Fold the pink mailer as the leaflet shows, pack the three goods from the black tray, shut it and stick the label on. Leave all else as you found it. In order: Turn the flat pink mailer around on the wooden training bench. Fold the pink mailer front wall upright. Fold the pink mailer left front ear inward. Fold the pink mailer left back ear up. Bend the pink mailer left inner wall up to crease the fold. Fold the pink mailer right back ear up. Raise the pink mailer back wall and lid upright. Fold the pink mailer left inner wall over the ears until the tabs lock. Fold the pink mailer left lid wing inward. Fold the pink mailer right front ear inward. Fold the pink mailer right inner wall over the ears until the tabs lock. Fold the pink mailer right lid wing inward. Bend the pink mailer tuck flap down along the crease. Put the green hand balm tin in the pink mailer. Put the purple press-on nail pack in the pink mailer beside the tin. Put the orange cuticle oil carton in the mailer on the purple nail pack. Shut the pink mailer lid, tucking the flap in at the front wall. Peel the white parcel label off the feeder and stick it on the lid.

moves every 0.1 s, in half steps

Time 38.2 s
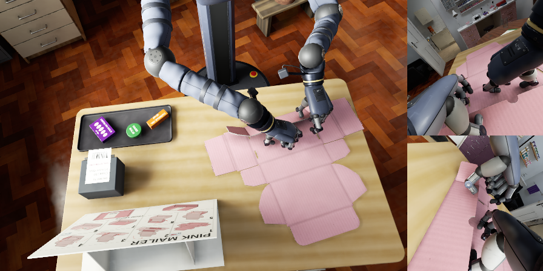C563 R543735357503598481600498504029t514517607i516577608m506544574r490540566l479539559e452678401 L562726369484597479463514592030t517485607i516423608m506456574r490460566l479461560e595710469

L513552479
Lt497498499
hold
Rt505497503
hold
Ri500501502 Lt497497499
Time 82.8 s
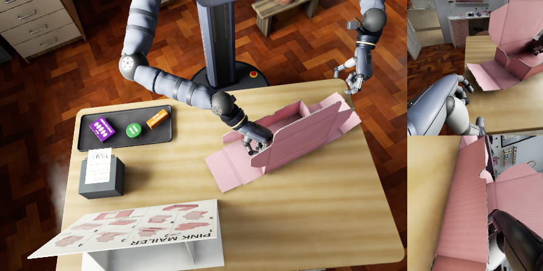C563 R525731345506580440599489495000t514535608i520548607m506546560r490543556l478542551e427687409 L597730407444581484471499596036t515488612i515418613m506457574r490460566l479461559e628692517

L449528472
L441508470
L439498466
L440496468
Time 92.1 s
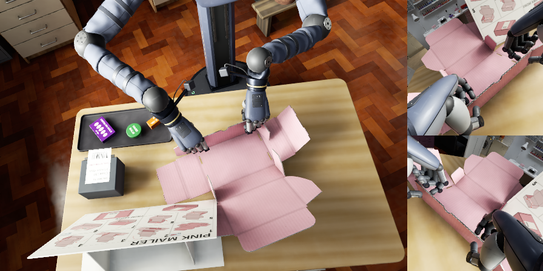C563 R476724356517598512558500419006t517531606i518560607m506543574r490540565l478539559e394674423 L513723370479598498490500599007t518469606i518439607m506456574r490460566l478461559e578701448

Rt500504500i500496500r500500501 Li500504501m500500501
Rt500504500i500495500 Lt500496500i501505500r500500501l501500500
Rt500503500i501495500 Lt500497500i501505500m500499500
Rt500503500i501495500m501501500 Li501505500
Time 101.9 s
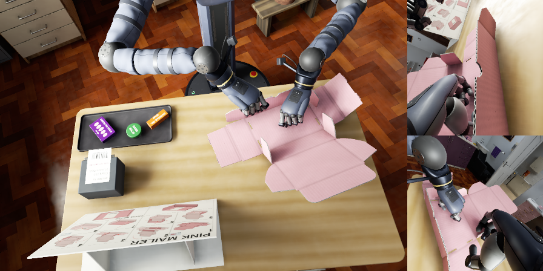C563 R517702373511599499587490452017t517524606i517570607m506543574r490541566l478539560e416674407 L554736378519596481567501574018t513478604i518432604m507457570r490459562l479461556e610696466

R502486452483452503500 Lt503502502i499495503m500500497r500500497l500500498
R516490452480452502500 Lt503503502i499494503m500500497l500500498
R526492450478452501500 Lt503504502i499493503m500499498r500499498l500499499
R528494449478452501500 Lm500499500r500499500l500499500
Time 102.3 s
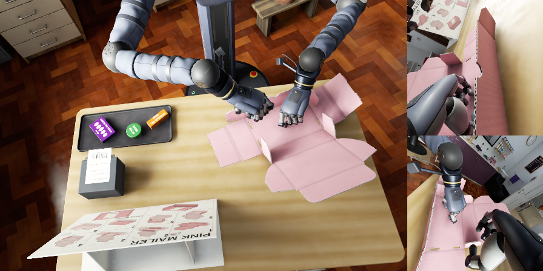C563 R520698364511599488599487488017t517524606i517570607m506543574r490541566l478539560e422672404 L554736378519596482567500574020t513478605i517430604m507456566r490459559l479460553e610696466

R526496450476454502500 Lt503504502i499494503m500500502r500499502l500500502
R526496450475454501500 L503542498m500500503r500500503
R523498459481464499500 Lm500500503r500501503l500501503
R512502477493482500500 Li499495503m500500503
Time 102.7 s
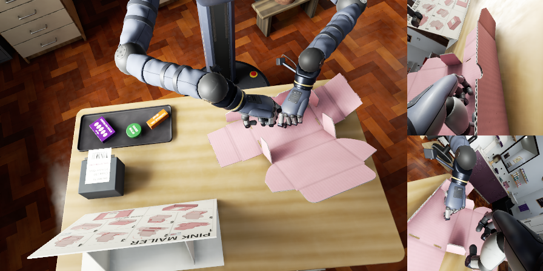C563 R525696355517596476597489522017t517524606i517570607m506543574r490541566l478539560e432671401 L554736378519596482567500574022t513479605i517429605m507456569r490459562l478460556e610696465

R503504489498496501500 Lr500500502
Li499494503m500500502l501500501
Lr500500502l501500501
hold
R501508490 Lt503504502m500500501l500500501
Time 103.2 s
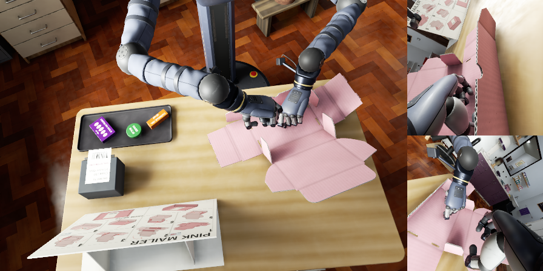C563 R525696355517595475596489524017t517524606i517570607m506543574r490541566l478539560e433670401 L554736378519596482567500574022t513479605i517428605m507456572r490459564l479461558e610696465

R502510487
R504510486 Lt503504501
R505510485
hold
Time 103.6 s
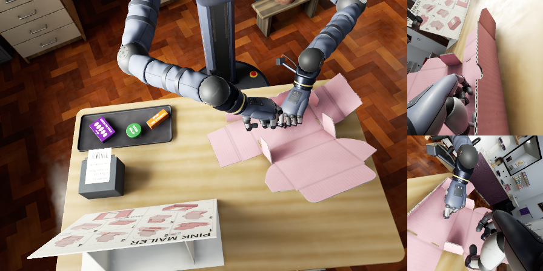C563 R525697353517596476596489524017t517524606i517570607m506543574r490541566l478539560e433671400 L554736378519596482567501574023t513480605i517428605m507456573r490459565l479461558e610696465

hold
hold
Ri500500501
Rt501497506i499505508 Lm500500501
Rt501486515i497517516
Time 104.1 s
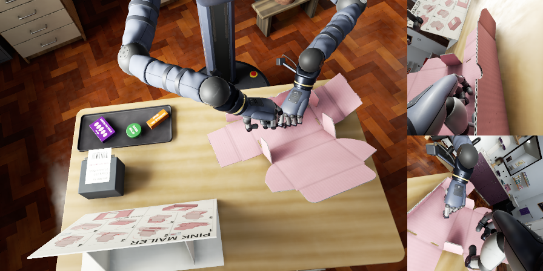C563 R525697353517596476596489524020t517523609i516573613m506543574r490541566l478539560e433671400 L554736378519596482567501574023t513480605i517428605m507456573r490459565l479461558e610696465

Rt500474517i498529515
Rt500470511i500529507
Rt500477503i501518501
Rt498488500i501507499
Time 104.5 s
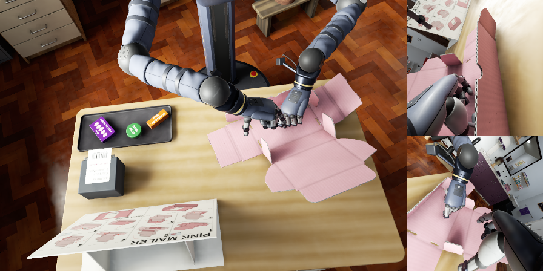C563 R525697353517596476596489524068t518491624i515605624m506543574r490541566l478539560e433671400 L554736378519596482567501574023t513480605i517428605m507456573r490459565l479461558e610696465

Rt498495499i500502500
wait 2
Rt499499500
R502510492t499509501i499495501
R503516489501498502500i500496501
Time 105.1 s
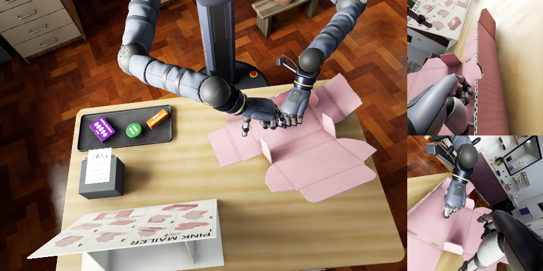C563 R525697353517596475596489524070t515489623i515605624m506543574r490541566l478539560e433671400 L554736378519596482567501574023t513480605i517428605m507456573r490459565l479461558e610696465

R505522488t500506501i500493501e505496497
R505524488501498502500t500503501i500492501e503498498
R504522486499498503500
R504524486i500494500
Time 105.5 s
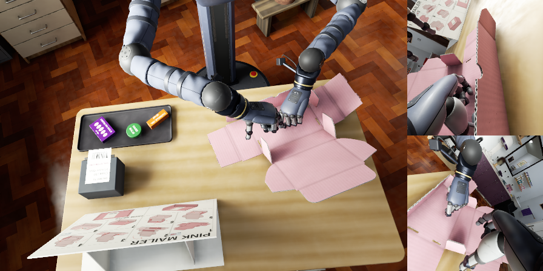C563 R526701352516596476596491526057t515497626i515595626m506543574r490541566l478539560e435671400 L554736378519596482567501574023t513480605i517428605m507456573r490459565l479461558e610696465

R504524486501498502500t500500499i500496500
R505524488502498503500t500502499i500496500
R505522488t500503500i500495500
R505522488499498503500t500504500
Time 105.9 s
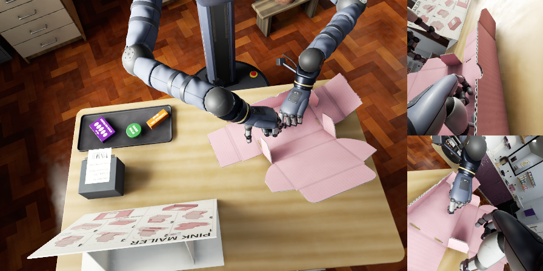C563 R526704351514596476596493527053t515499624i515589626m506543574r490541566l478539560e437672400 L554736378519596482567501574023t513480605i517428605m507456573r490459565l479461558e610696465

R504524486t500505500i500496500
R504524486499498503500t500504500i500495500
R505524488t500503500i500495500
R505524488501498502500t500504500i500495500
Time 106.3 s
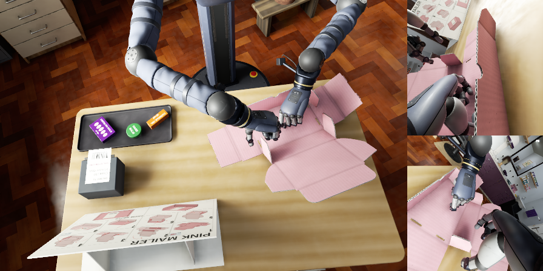C563 R527708350513596475596494528045t515503625i515583625m506543574r490541566l478539560e438673400 L554736378519596482567501574023t513480605i517428605m507456573r490459565l479461558e610696465

R503524489i500495500
R503522489t500503500i500495500
R505524488t500503500i500495500
R505524488t500503500i500495500
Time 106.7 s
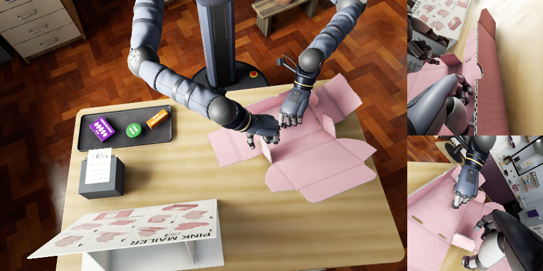C563 R527712349513596475596495529039t515507625i515578625m506543574r490541566l478539560e440675400 L554736378519596482567501574023t513480605i517428605m507456573r490459565l479461558e610696465

R505524488t500504500i500495500
R505522488t500504500i500495500
R505522488t500504500i500495500
R505524488t500504500i500495500
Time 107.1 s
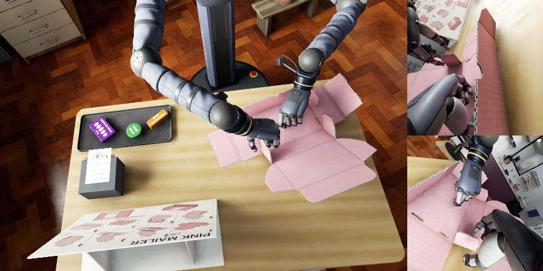C563 R528716348513596475596495529031t515511625i515572626m506543574r490541566l478539560e441676401 L554736378519596482567501574023t513480605i517428605m507456573r490459565l479461558e610696465

R503524489t500505500i500495500
R503524489t500505500i500495500
R503520489t500505500i500495500
Rt500505500i500494500
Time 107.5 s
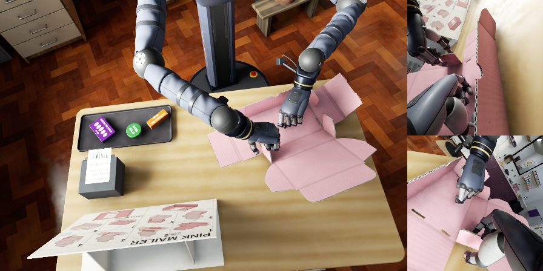C563 R528720347513596475596495529023t515517625i516566626m506543573r490541566l478539560e443678401 L554736378519596482567501574023t513480605i517428605m507456573r490459565l479461558e610696465

Rt500506500i500494500
R503508494t500506500i500494500
Rt500506500i500494500
Rt500506500i501494500
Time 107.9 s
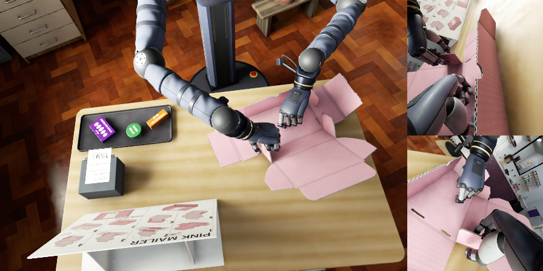C563 R528720347513596475596495529013t515523625i516559626m506543573r490541566l478539560e443678401 L554736378519596482567501574023t513480605i517428605m507456573r490459565l479461558e610696465

Rt500506500i501494500
Rt500506500i501494500
Rt500506500i501495500
Rt500506499i500496499
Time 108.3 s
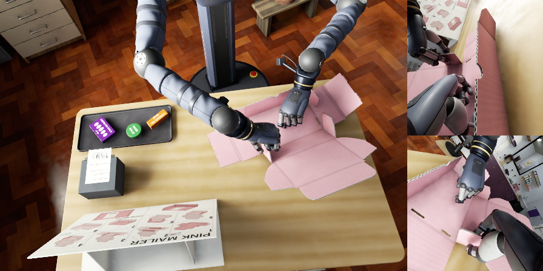C563 R528720347513596475596495529003t515530625i517554626m506543573r490541566l478539560e443678401 L554736378519596482567501574023t513480605i517428605m507456573r490459565l479461558e610696465

Rt500506499i500498499
Rt500506500
Rt500503499i501495498
Rt501510497i502487495m500500498r500500498l501500498
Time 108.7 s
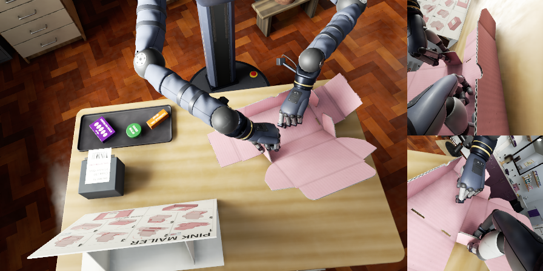C563 R528720347513596475596495529000t515534625i517549625m506543574r490541566l478539560e443678401 L554736378519596482567501574023t513480605i517428605m507456573r490459565l479461558e610696465

Rt502518493i504480491m500500497r500500497
Rt503523491i504481490m500500497l501501497
Rt503524491m500500497r500500497
Rm500500497r500500497l501501497
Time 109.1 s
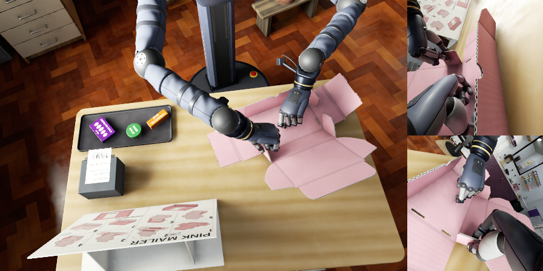C563 R528720347513596475596495529000t515534624i517546624m506543571r490541563l479540557e443678401 L554736378519596482567501574023t513480605i517428605m507456573r490459565l479461558e610696465

Rt502522492i504481490m500500497
Ri504480490m500500497r500500497l500500498
Rm500500497l500500498
R501504495
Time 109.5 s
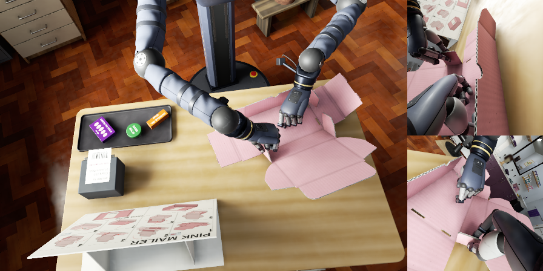C563 R528720347513596475596495529000t515535624i517547624m506544566r490540559l479540554e443678401 L554736378519596482567501574023t513480605i517428605m507456573r490459565l479461558e610696465

Rm500500497r500501497l500501498
hold
hold
R500504500497500499500t503525489i505477487m500501499r499501499l500501499
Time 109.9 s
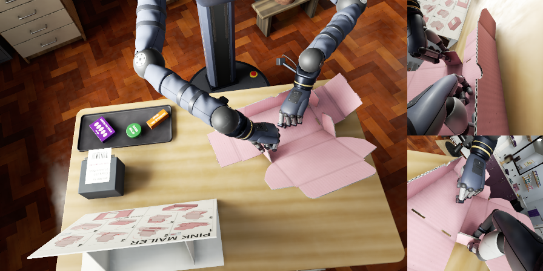C563 R528720347513596475596495529000t515535624i517547624m506544564r490541557l479541552e443678401 L554736378519596482567501574023t513480605i517428605m507456573r490459565l479461558e610696465

R498504508495500499500t504532485i506471482
R499504514493502500500t505533484i507470481r500501499
R498506517492504498500m500501499r500501499
R498510520489504497500t505533484
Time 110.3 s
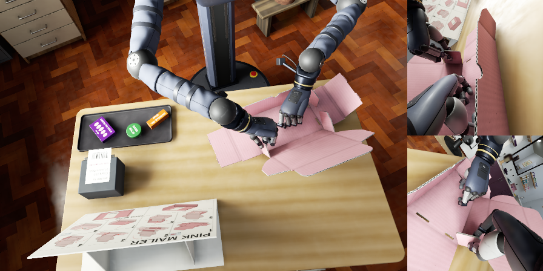C563 R527720351514594468596495527000t515536624i517547624m506545563r490542556l478542551e437680403 L554736378519596482567501574023t513480605i517428605m507456573r490459565l479461558e610696465

R497512523489506497500e460506511
R499514522489508497500e463504512
R500516521489508497500e468508512
R500518521490510499500
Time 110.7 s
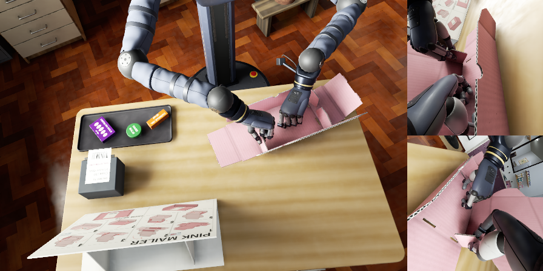C563 R526722356513589456598495520000t514536624i517547624m506545562r490543556l478542551e428682406 L554736378519596482567501574023t513480605i517428605m507456573r490459565l479461558e610696465

R501520518492512498500
R504518514494512497500
R506518510497510499500
R506520506500506500500
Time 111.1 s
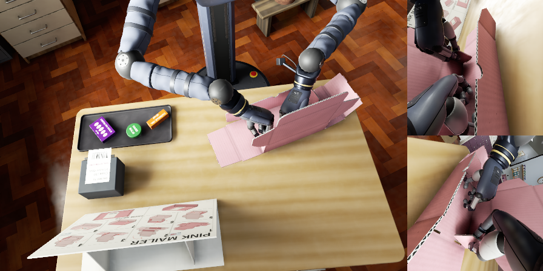C563 R527724358511586451599494513000t513536624i517547624m506545562r490543556l478542551e426684407 L554736378519596482567501574023t513480605i517428605m507456573r490459565l479461558e610696465

R505520501501504502500
R505522497
R504526495t508533484
hold
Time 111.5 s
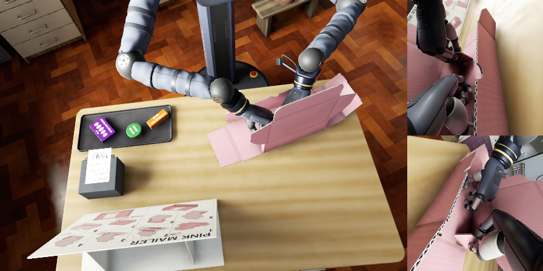C563 R527724359511586450599494512000t514536624i517547624m506545562r490543556l478542551e426685408 L554736378519596481567501574023t513480605i517428605m507456573r490459565l479461558e610696465

hold
R502522492
hold
L504536500
R503522494 L499498503t503504503i499494504r500500501l500500501
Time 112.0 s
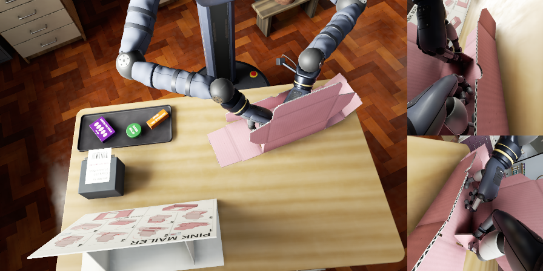C563 R527725359511586450599494512000t514536624i517547624m506545562r490543556l478542551e426685408 L554736378519596482567500574023t513480605i517427605m507456573r490459565l479461558e610696465

R501520495 L496456505t503506504i499492506
R499520498 L498416504t501506505i499493507m500500501
L506398510t499504503i499495504r500500501
L519408521503494505500t499503503
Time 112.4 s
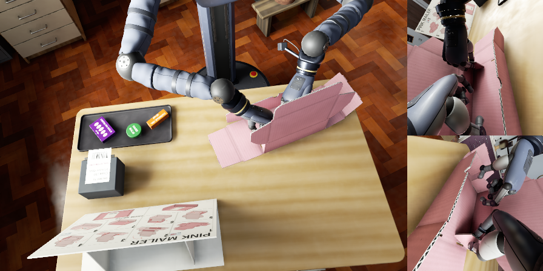C563 R527725359511586450599494512000t514536624i517547624m506545562r490543556l478542551e426685408 L554718380519597483566500575035t515487611i515418613m507456574r490460566l479461559e612691463

L534424531509486511500
L553444543514476520500
L571458554517466525500
L578470559518462527500
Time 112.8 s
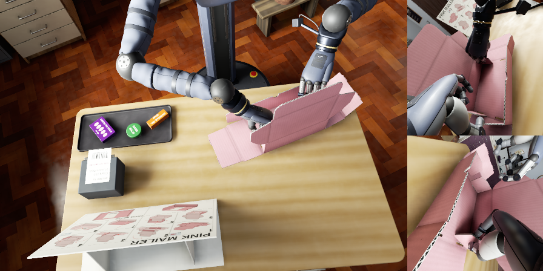C563 R527725359511586450599494512000t514536624i517547624m506545562r490543556l478542551e426685408 L566706392506600495549502587036t515488612i515418613m506456574r490460566l479461559e621686471

L580478558516462528500e552478581
Rt509533484i507470482 L582494554513460530500
R498520501 L584506553509460532500
L586512552508460530500
